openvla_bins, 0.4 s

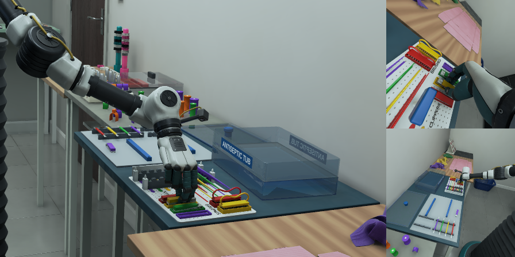R -26 156 1504, -7 97 24, 45 25 -86, 10, tips 14 35 124, 24 60 125, 6 60 126, -10 43 56, -22 42 51. Base. Camera 542, 6 -97 -24

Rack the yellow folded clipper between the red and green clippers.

128 131 129 128 128 128 0 128 128 128 128 128 128 128 128 128 128 128 128 128 128 128 128 128 128
